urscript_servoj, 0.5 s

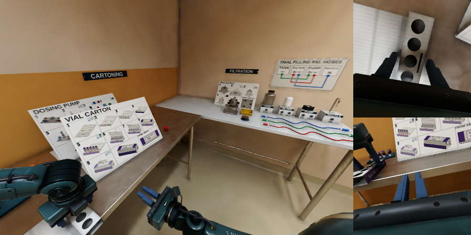R joints 10 32 -53 115 -50 -15 -103, 435 5 13, 74 67 1, 67 -74 0, 14. L joints 108 42 -120 121 75 -79 -55, 427 210 31, 25 24 -94, 70 -71 0, 64. Torso joints 358. Base. Camera 117 -28 460, 87 -28 -41, -31 -95 0
servoj([0.1712, 0.5613, -0.9183, 2.0080, -0.8792, -0.2641, -1.8040]) # right
rq_move(223) # right
servoj([1.8892, 0.7313, -2.1028, 2.1111, 1.3061, -1.3705, -0.9643]) # left
rq_move(107) # left
set_torso([0.358])
set_base([0.000, 0.000, 0.0000])

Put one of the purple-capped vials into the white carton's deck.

servoj([1.9783, 0.9107, -2.0843, 2.0137, 1.3433, -1.3380, -1.3939]) # left
rq_move(174) # left
